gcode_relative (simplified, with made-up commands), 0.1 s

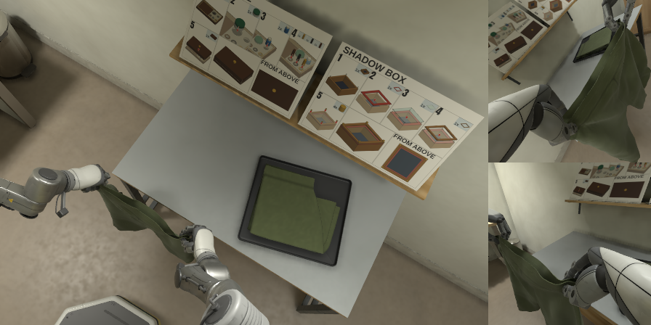R 567 -128 987, -16 51 -85, 96 29 0, 0, tips 18 48 131, 26 61 135, 6 59 135, -11 54 132. L 571 202 989, 4 9 -100, -87 50 1, 0, tips 18 -46 132, 18 -60 135, 6 -59 134, -11 -54 131. Base. Camera 421 -308 2322, 33 10 -94, 49 -87 8

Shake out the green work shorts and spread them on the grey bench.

T1 G91 G1 X2.7 Y-0.7 Z-16.5 A-0.3 B0.0 C-0.3 S0.0
T2 G91 G1 X2.4 Y0.1 Z-16.3 A0.6 B-0.3 C0.6 S0.0
